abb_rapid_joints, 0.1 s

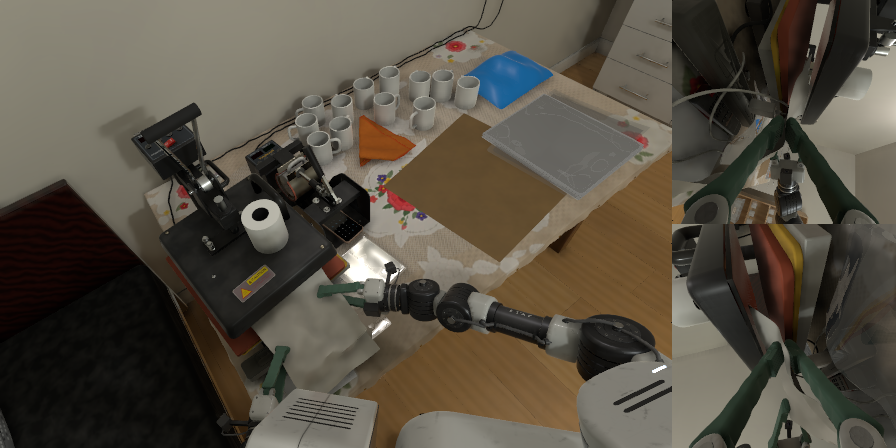R joints 87 -17 -98 51 -1 14 -29, 511 407 885, 4 98 -20, -3 -20 -98, 1. L joints -31 64 -24 132 66 0 -55, 349 470 891, 98 7 -20, 20 3 98, 1. Torso joints 416. Camera 95 205 1779, 57 19 -80, 17 -98 -11
T_ROB_R: MoveAbsJ [87.1,-16.5,-97.8,51.3,-1.4,14.1,-29.5], vmax, fine, tool0;
T_ROB_R: g_MoveTo 1.4;
T_ROB_L: MoveAbsJ [-31.4,64.2,-24.0,132.0,66.5,0.4,-55.0], vmax, fine, tool0;
T_ROB_L: g_MoveTo 1.4;
Set_torso [416.4];

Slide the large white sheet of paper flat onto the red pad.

T_ROB_R: MoveAbsJ [86.7,-15.3,-97.6,53.6,-0.2,12.9,-30.2], vmax, fine, tool0;
T_ROB_R: g_MoveTo 18.5;
T_ROB_L: MoveAbsJ [-31.4,64.1,-24.1,132.1,66.4,0.3,-55.2], vmax, fine, tool0;
T_ROB_L: g_MoveTo 0.0;
